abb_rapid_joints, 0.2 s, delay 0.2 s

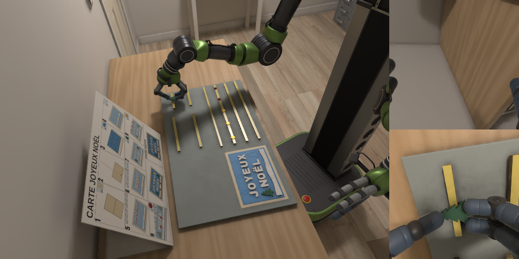R joints 9 17 96 -8 -72 -168, 625 -327 33, 3 -1 -100, -93 36 -3, 21, tips 0 -19 129, 12 18 130, -12 19 131. L joints 35 -10 134 18 -99 -31, 492 370 144, 94 -5 -34, -34 2 -94, 126, tips 0 75 145, 12 -74 147, -12 -74 147. Torso joints 611. Base. Camera 869 469 776, -25 -61 -76, -88 47 -9
T_ROB_R: MoveAbsJ [9.4,17.1,95.8,-8.2,-71.8,-168.4], vmax, fine, tool0;
T_ROB_R: g_MoveTo 20.6;
T_ROB_R: Set_thumb [0.0,-19.2,129.1];
T_ROB_R: Set_index [11.5,18.1,130.0];
T_ROB_R: Set_middle [-11.5,19.0,130.6];
T_ROB_L: MoveAbsJ [35.2,-10.3,134.3,18.3,-99.1,-31.2], vmax, fine, tool0;
T_ROB_L: g_MoveTo 126.1;
T_ROB_L: Set_thumb [0.0,75.1,145.4];
T_ROB_L: Set_index [11.5,-74.1,146.5];
T_ROB_L: Set_middle [-11.5,-74.1,146.5];
Set_torso [611.3];
Set_base [0.0,0.0,0.0];

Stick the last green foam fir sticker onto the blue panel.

T_ROB_R: MoveAbsJ [1.5,14.1,102.8,-13.3,-77.1,-161.9], vmax, fine, tool0;
T_ROB_R: g_MoveTo 17.1;
T_ROB_R: Set_thumb [0.0,-16.9,127.8];
T_ROB_R: Set_index [11.5,17.4,129.5];
T_ROB_R: Set_middle [-11.5,16.3,129.6];
T_ROB_L: Set_thumb [0.0,75.0,145.5];
Set_base [0.1,0.1,0.0];
